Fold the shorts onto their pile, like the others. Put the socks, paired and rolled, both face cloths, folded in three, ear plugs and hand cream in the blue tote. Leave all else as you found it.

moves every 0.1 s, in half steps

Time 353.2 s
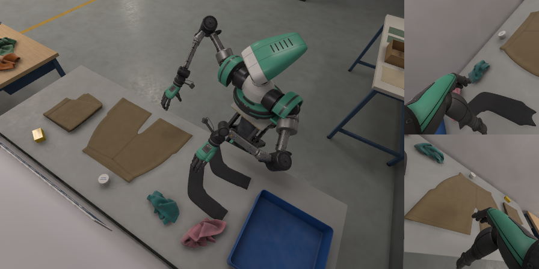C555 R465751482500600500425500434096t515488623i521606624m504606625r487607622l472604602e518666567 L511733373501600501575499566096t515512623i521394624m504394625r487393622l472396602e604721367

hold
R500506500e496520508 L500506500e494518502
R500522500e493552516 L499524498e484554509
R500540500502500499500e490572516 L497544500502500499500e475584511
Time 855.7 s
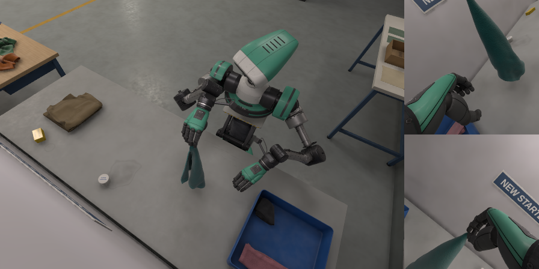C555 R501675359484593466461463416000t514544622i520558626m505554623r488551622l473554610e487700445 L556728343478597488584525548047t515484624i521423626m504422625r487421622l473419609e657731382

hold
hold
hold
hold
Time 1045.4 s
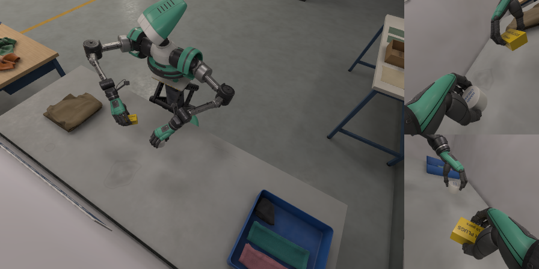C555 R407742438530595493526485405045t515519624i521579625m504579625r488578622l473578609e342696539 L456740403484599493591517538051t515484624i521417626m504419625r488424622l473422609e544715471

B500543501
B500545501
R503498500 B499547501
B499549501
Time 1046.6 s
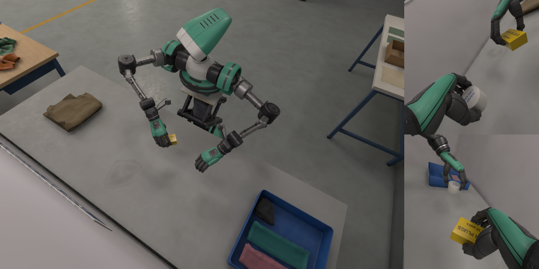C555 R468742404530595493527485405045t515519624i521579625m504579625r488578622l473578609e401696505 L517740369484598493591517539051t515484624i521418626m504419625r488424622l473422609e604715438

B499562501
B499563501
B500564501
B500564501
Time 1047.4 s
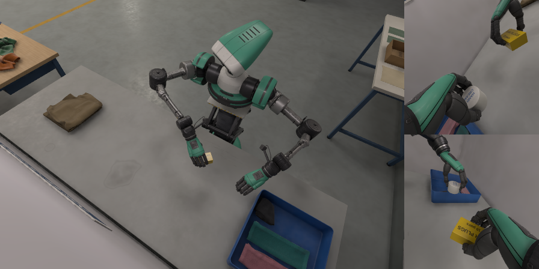C555 R517742376530595494528485405045t515519624i521579625m504579625r488578622l473578609e449696477 L566740342484599493590517539051t515484624i521418626m504419625r488424622l473422609e652715411

B500564501
B500563501
B499562501
B499562501
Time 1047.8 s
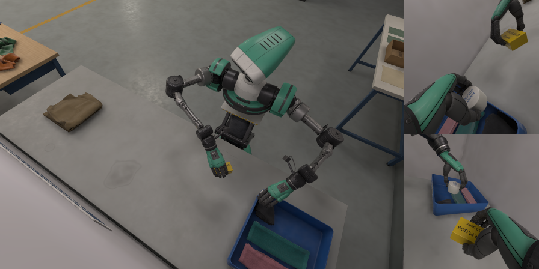C555 R541742363530595494528485405045t515519624i521579625m504579625r488578622l473578609e473696464 L591740328484599493590517540051t515484624i521418626m504419625r488424622l473422609e676715398

B500561500
B500560500
B500558501
B500557501
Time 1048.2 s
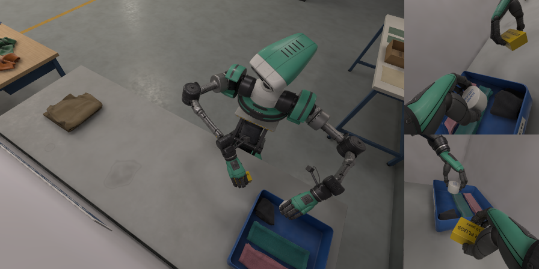C555 R564742350530595494528485405045t515519624i521579625m504579625r488578622l473578609e495696451 L614740316484598493590517540051t515484624i521418626m504419625r488424622l473422609e699715386

B499556501
B499554501
B500552501
B500551501
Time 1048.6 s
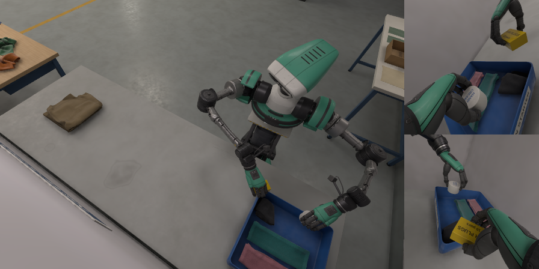C555 R585742339530595494529485405045t515519624i521579625m504579625r488578622l473578609e516696439 L634740305484598493590517540051t515484624i521418626m504419625r488424622l473422609e720715375

B499549501
B500546500
B500544500
B500542501
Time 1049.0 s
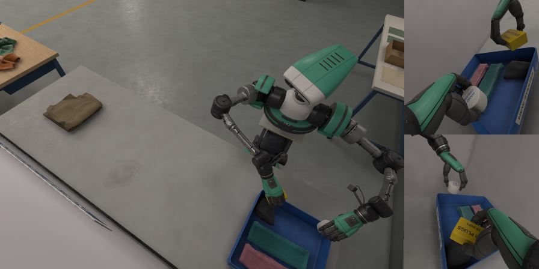C555 R602742329530595494529485405045t515519624i521579625m504579625r488578622l473578609e534696429 L652740295484598493590517540051t515484624i521418626m504419625r488424622l473422609e738715365

B499539501
B500536500
B500534500
B500531501
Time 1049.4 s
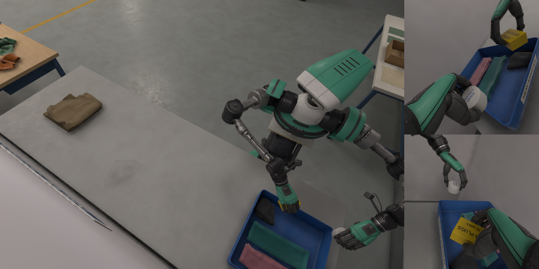C555 R616742322530595494529485405045t515519624i521579625m504579625r488578622l473578609e548696421 L666740288484598493590517540051t515484624i521418626m504419625r488424622l473422609e752715357

Rt501518496m501496499r499497499l501498500 Lt502483498 B500529501
B500526500
B500523500
B500520501
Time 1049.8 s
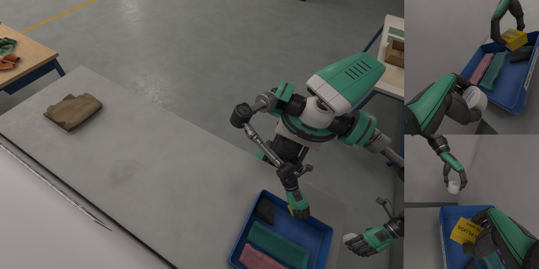C555 R626742317530595494529485406045t516519624i521579625m505578625r487577621l473577609e558696415 L676740282484598493590517540051t515484625i521418626m504419625r488424622l473422609e762715352

B500517500
B499513500
B499510500
B500508500
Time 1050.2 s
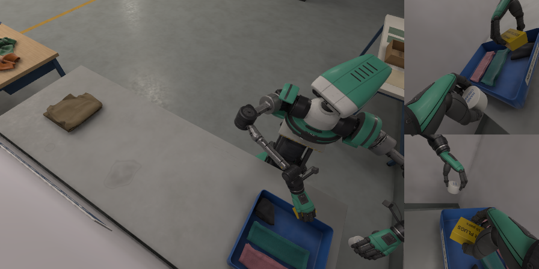C555 R630742314530595494529485406045t516519624i521579625m505578625r487577621l473577609e563696413 L680740280484598493590517540051t515484625i521418626m504419625r488424622l473422609e768715349

B500505500
hold
Rt499518496m500497500r501498500l500499500
hold
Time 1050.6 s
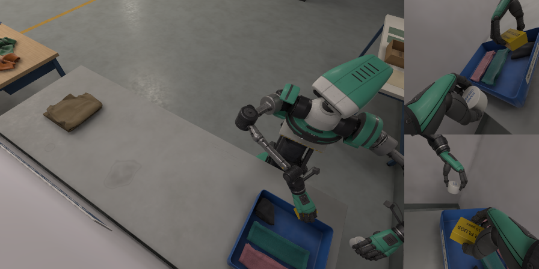C555 R631742314530595494529485406045t516519624i521579625m505579625r487578621l473577609e565696412 L681740280484598493590517540051t515484625i521418626m504419625r488424622l473422609e769715349

hold
hold
R496514493
R491530486500502500500
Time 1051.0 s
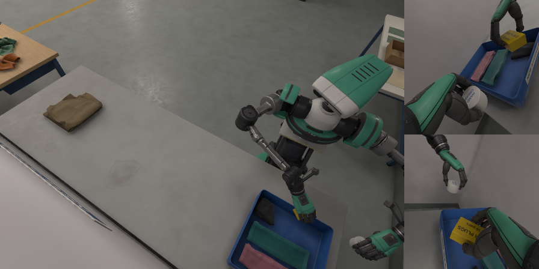C555 R630744313530595494529485405045t515519624i521579625m504579625r487578622l473578609e565696412 L681740280484598493590517540051t515484625i521418626m504419625r488424622l473422609e769715349

R487544482
R486550480499502498500
R490554482
R491554486500502500500
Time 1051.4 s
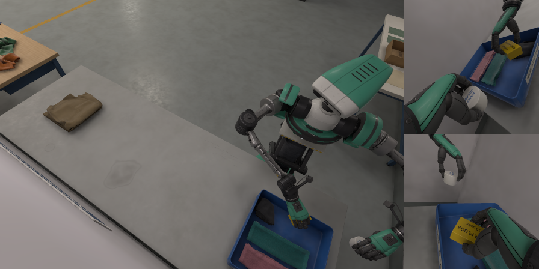C555 R628755309531595494528485405045t515519624i521579625m504579625r487578622l473578609e566703410 L681740280484599493590517540051t515484625i521418626m504419625r488424622l473422609e769715349

R494552490e506518492
R498552494e506518492
R499554496e505522496 Lt500483497i500511499
R497556497
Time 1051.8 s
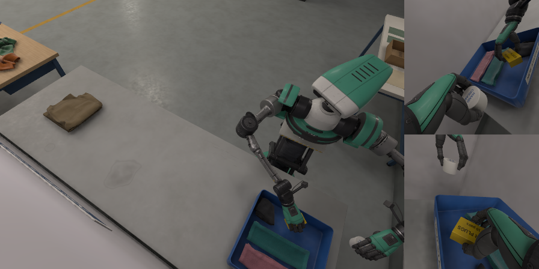C555 R627767308531595494527485405045t515519624i521579625m504579625r487578622l473578609e567707408 L681740280484598493590517540051t515484625i521418626m504419625r488424622l473422609e769715349

R496552495
R497550497
R499542498
R500536500
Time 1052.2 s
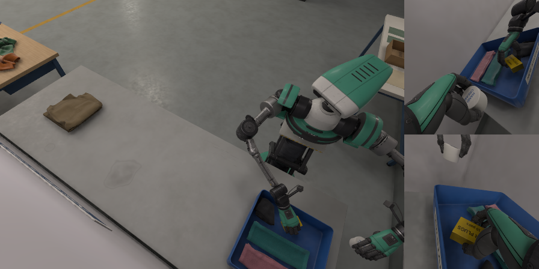C555 R627777307531595494528485405045t515519624i521579625m504579625r487578622l473578609e569713407 L681740280484598493590517540051t514484625i521418626m504419625r488424622l473422609e769715349

R500528500
R498524501
R500520500
R500518500e503502497
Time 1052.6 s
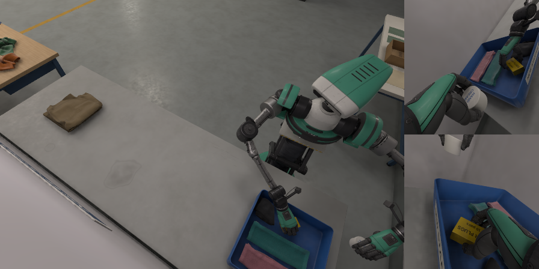C555 R627783307531595494528485405045t515519624i521579625m504579625r487578622l473578609e569717406 L681740280484598493590517540051t514484625i521418626m504419625r488424622l473422609e769715349

R500514500
R500512500 Lt502483497
R500508500
R500504500
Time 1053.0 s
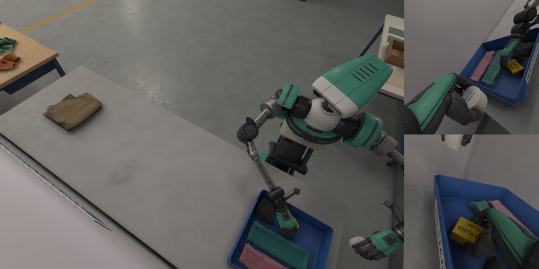C555 R627785307531595494527485405045t515519624i521579625m504579625r487578622l473578609e570717406 L681740280484598493590517540051t515484625i521418626m504419625r488424622l473422609e769715349

hold
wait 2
R501500502
R500502500
R498504501
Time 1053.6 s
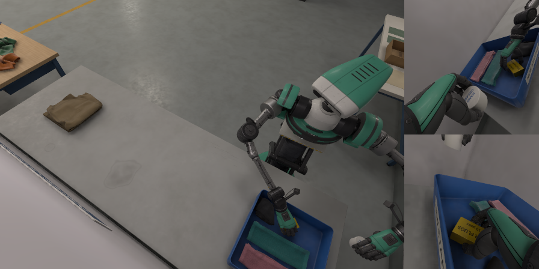C555 R627786307531595494528485405045t515519624i521579625m504579625r487578622l473578609e570718406 L681740280484598493590517540051t515484625i521418626m504419625r488424622l473422609e769715349

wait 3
Rt499509499i500495500m500498500r500499500l500499500
Rt500499500i500499500m500499500r500499500l500499500
Ri500501500m500501500r500501500l500501500
Rt500499500i500502500m500502500r500502500l500502500
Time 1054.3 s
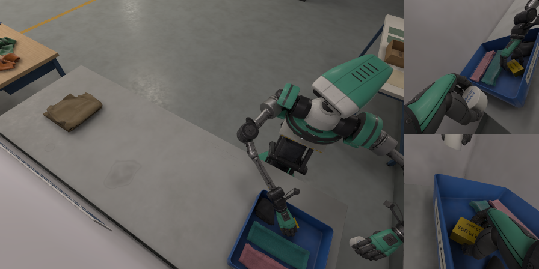C555 R627786307531595494527485405048t516517624i521580625m504580625r487578622l473578609e570718406 L681740280484598493590517540051t515484625i521418626m504419625r488424622l473422609e769715349

Rt499499500m500502500r500503500l500503500
Rr500502500
Rt500497500i500502500m500502500r500502500l500503500
Rt500498500m500501500
Rt500497500i500501500l500504500
Ri500499500r500501500l500502500
Rt500496500i500501500m500502500r500503500l500503500
R500496500i500501500
Ri500501500
